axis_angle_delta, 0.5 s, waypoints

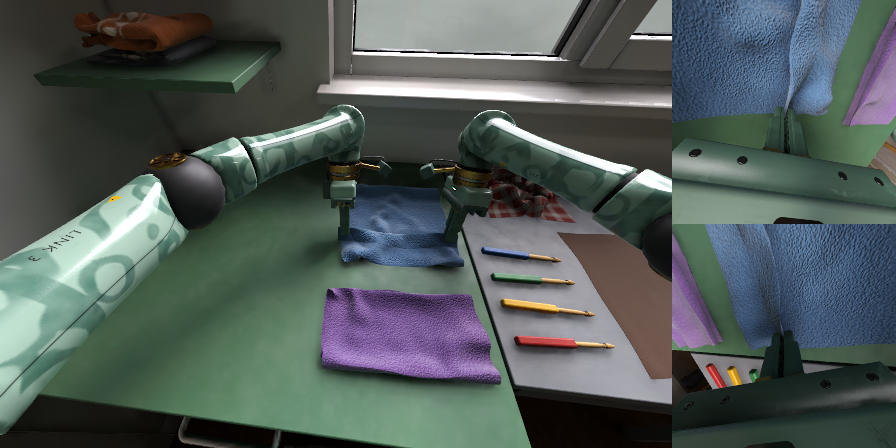R 584 -220 787, -36 6 -93, 93 2 -35, 3. L 583 16 788, -35 -6 -93, -93 2 35, 2. Base. Head 5 48. Camera 226 7 1198, 67 6 -74, 9 -100 0

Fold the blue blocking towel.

right position: 0.0 0.0 -0.1; rotation: -0.03 -0.93 -0.36 0.1; gripper: 2.1
left position: 0.0 0.0 0.0; rotation: 0.40 0.69 0.61 0.1; gripper: 1.7
